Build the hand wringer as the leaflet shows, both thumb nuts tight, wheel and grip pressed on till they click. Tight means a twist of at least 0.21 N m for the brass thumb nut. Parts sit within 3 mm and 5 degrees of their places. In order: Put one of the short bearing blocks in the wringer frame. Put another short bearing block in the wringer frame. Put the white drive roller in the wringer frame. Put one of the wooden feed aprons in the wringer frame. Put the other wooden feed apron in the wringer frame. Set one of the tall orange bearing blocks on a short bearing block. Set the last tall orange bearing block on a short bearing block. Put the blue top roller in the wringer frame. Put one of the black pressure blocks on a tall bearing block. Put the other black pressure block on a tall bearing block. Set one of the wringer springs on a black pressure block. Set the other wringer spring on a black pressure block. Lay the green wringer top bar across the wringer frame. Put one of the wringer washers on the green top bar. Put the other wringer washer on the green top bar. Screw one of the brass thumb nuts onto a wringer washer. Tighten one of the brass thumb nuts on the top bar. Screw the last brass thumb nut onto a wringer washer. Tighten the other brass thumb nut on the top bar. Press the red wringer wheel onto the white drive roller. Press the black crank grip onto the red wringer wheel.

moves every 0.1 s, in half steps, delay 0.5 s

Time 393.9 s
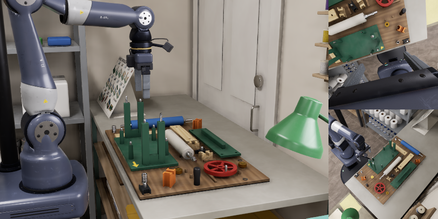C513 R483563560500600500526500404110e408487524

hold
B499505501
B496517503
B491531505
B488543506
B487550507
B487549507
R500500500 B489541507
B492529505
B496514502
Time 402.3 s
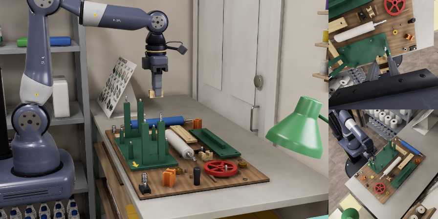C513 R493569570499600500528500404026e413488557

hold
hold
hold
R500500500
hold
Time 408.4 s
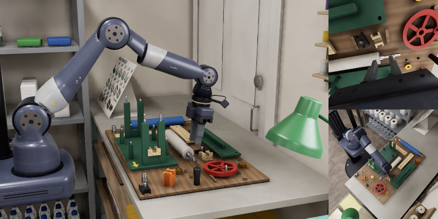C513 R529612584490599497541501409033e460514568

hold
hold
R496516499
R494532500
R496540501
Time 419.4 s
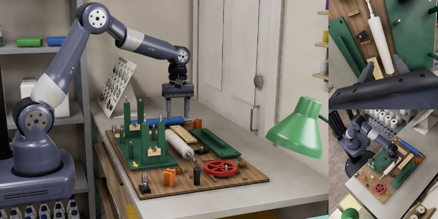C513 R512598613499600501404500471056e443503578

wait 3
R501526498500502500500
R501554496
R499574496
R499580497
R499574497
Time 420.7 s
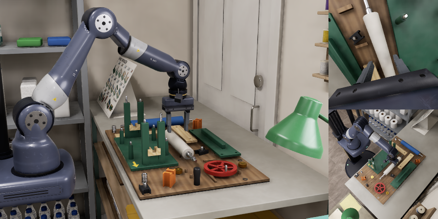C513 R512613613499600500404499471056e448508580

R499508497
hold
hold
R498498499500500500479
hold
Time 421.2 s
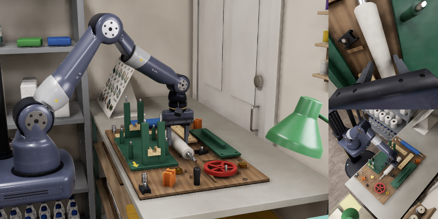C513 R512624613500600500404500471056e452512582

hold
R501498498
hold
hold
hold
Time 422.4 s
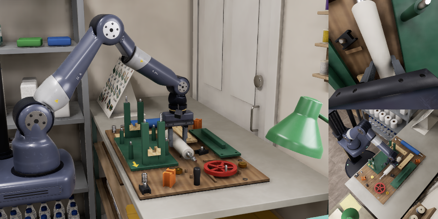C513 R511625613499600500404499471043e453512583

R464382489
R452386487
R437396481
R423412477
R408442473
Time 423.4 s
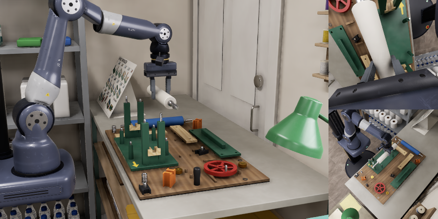C513 R494576608500600501404500471043e425493569

R501570498
R499568497
R497564497
R499552497
R499526497
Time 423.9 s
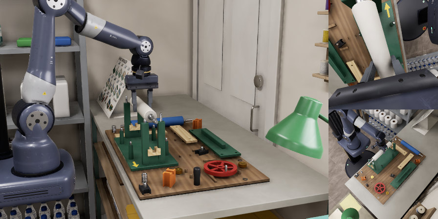C513 R479590604500600500404500471043e415489565

hold
R498492499
hold
R499494497
R499500497
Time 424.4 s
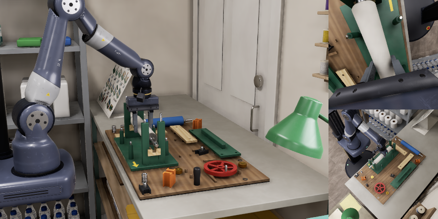C513 R479608604499600500404500471043e424493570

R499504497
R499506497
R499506497
R499506497
R499506497
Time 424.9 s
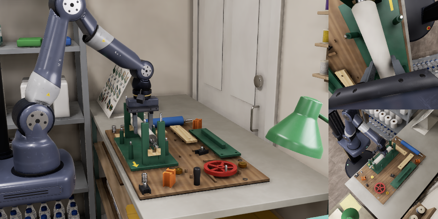C513 R479609604500600500404500471043e425493571

R499508497
R498506499
R498502499
hold
hold
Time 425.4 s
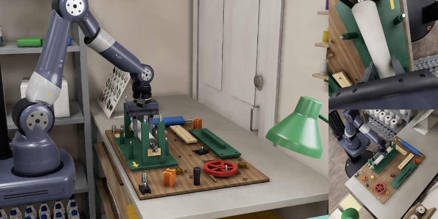C513 R479612603500600500404500471043e427494572

R499500497500500500510
R499500497500500500508
hold
hold
R498488499
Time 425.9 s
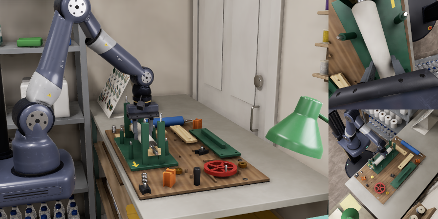C513 R479614604500600500404500471043e428494573

R498464499
R502446505500500500503
R510440519
R524450547
R540472578
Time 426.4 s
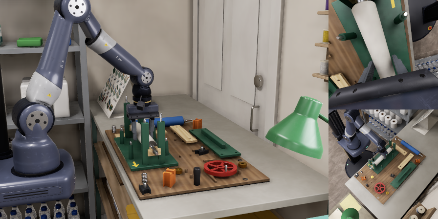C513 R479614603500600500404500471051e428494573

R548492596
R552504604
R552510604
R551516601
R551520601
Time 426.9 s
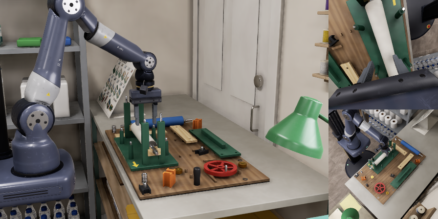C513 R483601611500600500404500471054e424493572

R551522599
R549524599
R550528597
R543528586
R535526563
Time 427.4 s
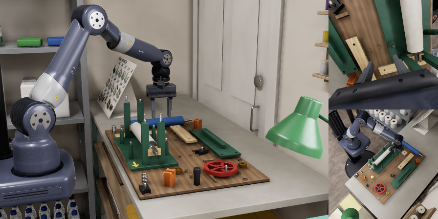C513 R497604640499600500404499471054e438505589

R521518542
R507506515
hold
R499498496
hold
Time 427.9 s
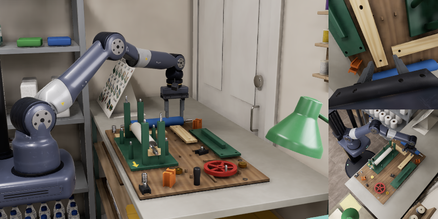C513 R510611666499600500404499471054e451528607

hold
hold
R501496498
hold
hold
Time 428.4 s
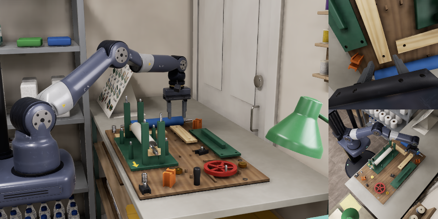C513 R512613670499600500404500471054e454535611

hold
R499518497
R497538497
R497548497
R499544497
R499534497
R499520497
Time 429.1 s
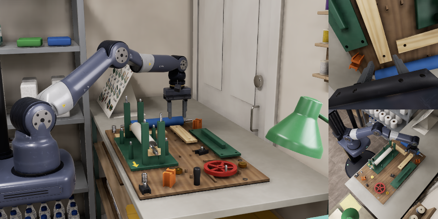C513 R512613670500600500404500471054e454535611

R499506497
hold
hold
R499498497500500500484
hold
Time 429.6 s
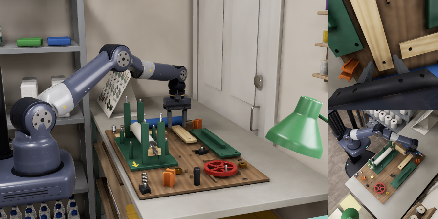C513 R512625670499600500404500471054e455539612

hold
hold
hold
hold
R498498499501500498490
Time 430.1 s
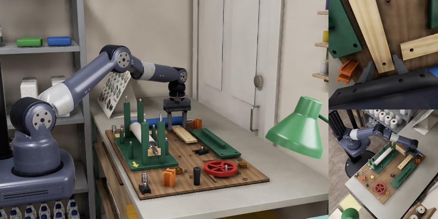C513 R512626670499600500404500471048e455540612

hold
R499498497
hold
hold
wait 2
R499476497
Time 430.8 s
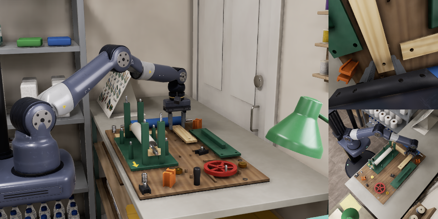C513 R512626670500600500404500471045e455539612

R497452497
R495436492
R490432481
R478430456
R463434431
R453440417
R449450411499498502500
R450462410
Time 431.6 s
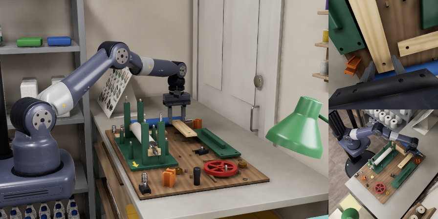C513 R512617669500600500404500471045e454535611

R448470407
R447482404
R452498410
R465520437
R482534466
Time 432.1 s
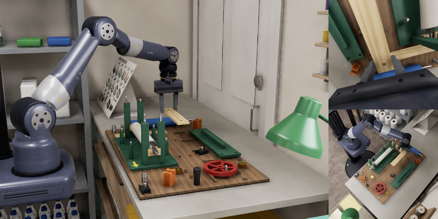C513 R502601651500600501404501471045e443512596

R494538487
R498532495
R499518497
hold
hold
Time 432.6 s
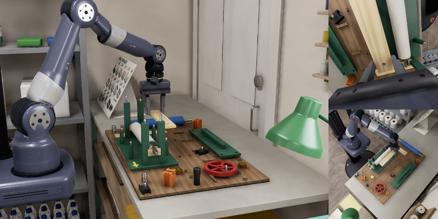C513 R490599628500600501404500470045e432498582

R500504500
R498508499
R499510497
R499510497
R499510497
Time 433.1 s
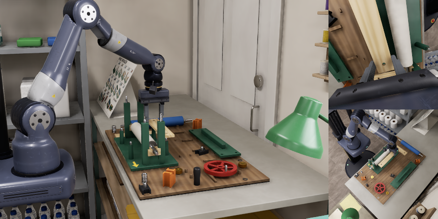C513 R489606627500600500404500470045e433499583

R499510497
R499512497
R499510497
R499506497
hold
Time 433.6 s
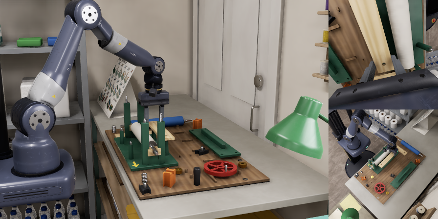C513 R489608627500600500404500471045e434500583

hold
R498500499500500500510
R498500499500500500508
hold
hold
R501486498
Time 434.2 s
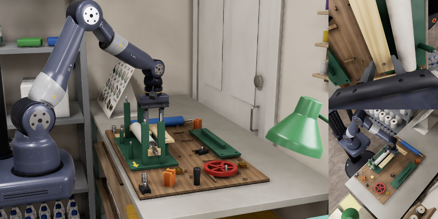C513 R489611627500600500404500470045e435501584

R499466497
R498456506500486500500
R500456519500458500500
R500470536500432500500
R499496551500414500500
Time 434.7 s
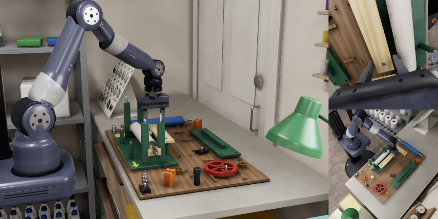C513 R489611627500600500404500470053e435501584

R500514559500402500500
R498524563500400500500
R498532570500398500500
R499540574502398501500
R500540570502414501500
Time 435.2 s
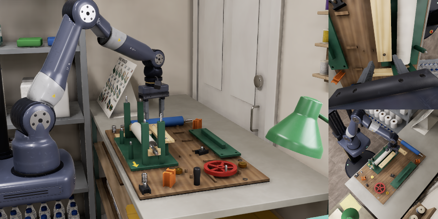C513 R489602631500600500417500444053e432500584

R499536561503438499500
R498524542503464499500
R498508516
R500500500500498500500
hold
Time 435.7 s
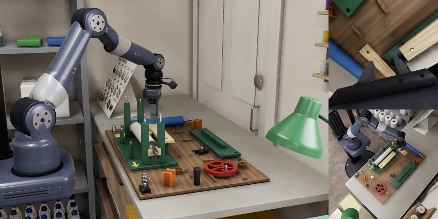C513 R488609650500600500499500400053e437509597

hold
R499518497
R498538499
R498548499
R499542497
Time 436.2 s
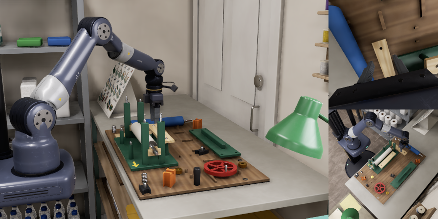C513 R488615660500600500529500404053e440515604

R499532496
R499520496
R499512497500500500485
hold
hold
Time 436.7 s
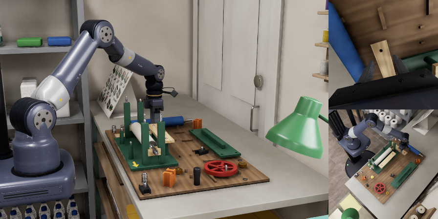C513 R488622660500600500529500404053e441518606

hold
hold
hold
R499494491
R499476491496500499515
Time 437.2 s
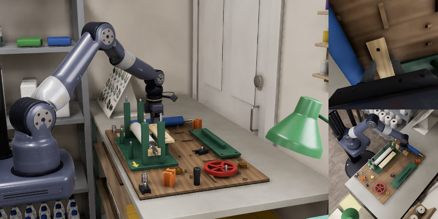C513 R488626661500600502529502404040e442519607

R490462498
R480462503
R484478503
hold
hold
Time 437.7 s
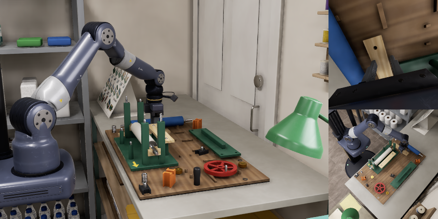C513 R488625660499600501529501404038e442519606

hold
R499498497
hold
hold
R489466496
R478434496
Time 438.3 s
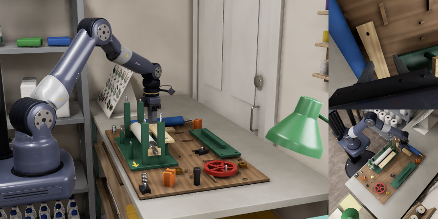C513 R486619661500600500529500404054e439515605

R462414495
R445410493
R425430490
R412464490
R421520490
R443568492
R468584495
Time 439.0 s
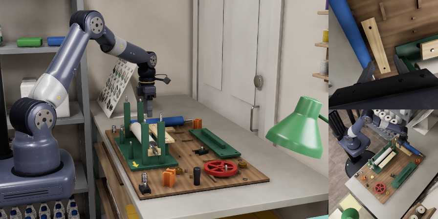C513 R479605661500600500529500404054e434509601

R486572497
R496540499
hold
hold
hold
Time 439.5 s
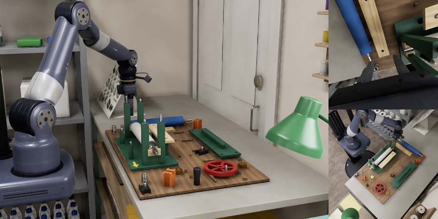C513 R461607659500600500529500404054e423502597

R499518497
R499538497
R499546497
R499544497
R499534497
R501520498
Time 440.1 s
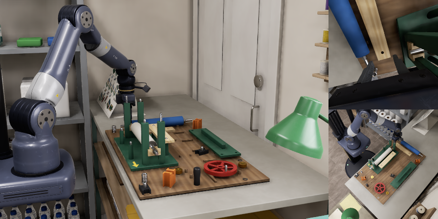C513 R460615658500600500529500404054e425504600

hold
hold
R499498497500500500484
hold
hold
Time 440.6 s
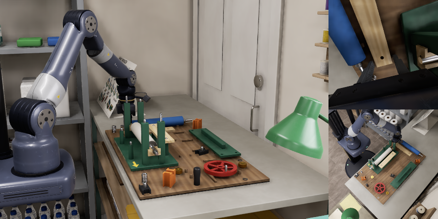C513 R459626658500600500529500404054e427509605

hold
hold
hold
hold
hold
R499474497502500501490
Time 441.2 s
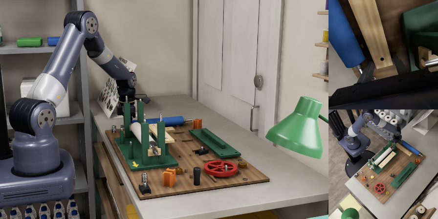C513 R460627658500600500529500404049e428509605

R499448497
R499428497500500500500
R499414497
R498400493500508500500
R499388485500518500500
R498386476500528500500
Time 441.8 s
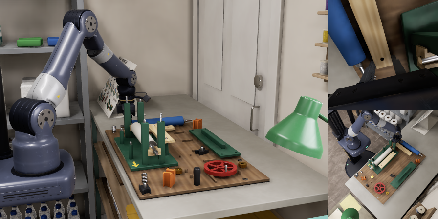C513 R460624658500600501529501404045e427508604

R498388470500538500500
R497400461500548500500
R496412452500556500500
R496432447500558500500
R494452445500560500500
